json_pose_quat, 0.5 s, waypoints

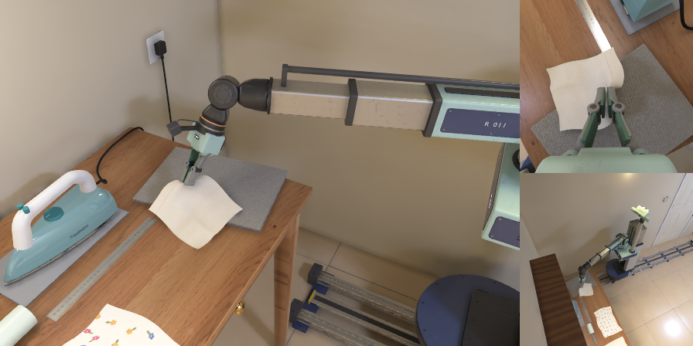R 804 400 81, 22 45 -87, 90 -43 0, 3. Base. Camera 257 1066 778, 37 -69 -63, -88 -47 0
{"arm": {"position": [0.804, 0.400, 0.081], "rotation": [0.136, -0.817, -0.515, -0.221], "gripper": 0.003}, "base": [0.000, 0.000, 0.000]}

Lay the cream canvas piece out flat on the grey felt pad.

{"arm": {"position": [0.840, 0.303, 0.053], "rotation": [0.156, -0.770, -0.585, -0.204], "gripper": 0.006}}
